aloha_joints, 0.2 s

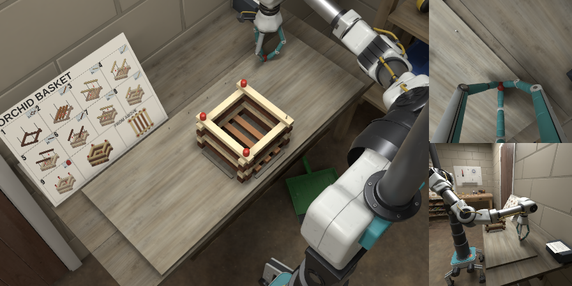R joints 41 43 -20 67 -134 100 -107, 588 -435 38, 0 0 -100, 26 -97 0, 13, tips 0 -11 200, 11 7 200, -12 8 201. Torso joints 461. Base. Camera -75 430 1264, 38 -36 -85, -70 -71 -1
[0.709, 0.758, -0.350, 1.171, -2.336, 1.748, -1.875, 0.07, 0.000, -0.011, 0.200, 0.011, 0.007, 0.200, -0.012, 0.008, 0.201, 0.461, 0.000, 0.000, 0.000]

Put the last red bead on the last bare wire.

[0.716, 0.788, -0.346, 1.249, -2.303, 1.810, -1.834, 0.00, 0.000, -0.001, 0.197, 0.000, -0.001, 0.196, -0.001, -0.001, 0.196, 0.461, 0.000, 0.000, 0.000]
